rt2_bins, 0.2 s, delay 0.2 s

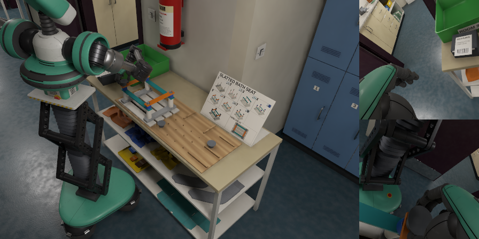R 403 -104 173, 0 0 -100, -78 62 0, 30, tips 15 24 123, 23 70 125, 6 67 123, -10 40 63, -21 40 56. L 330 378 331, -1 0 -100, -100 -1 1, 96, tips 15 12 123, 21 -106 124, 4 -106 125, -13 -107 122, -28 -104 102. Base. Camera -978 -984 1220, 72 26 -65, 35 -94 2

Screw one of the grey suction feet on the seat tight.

0 128 128 128 128 128 64 218 128 128 128 128 128 128 128 128 128 128 128 127 128 128 127 128 128 128 128 128 128 0 128 128 128 128 128 128 128 128 128 128 128 128 128 128 128 128 128 128
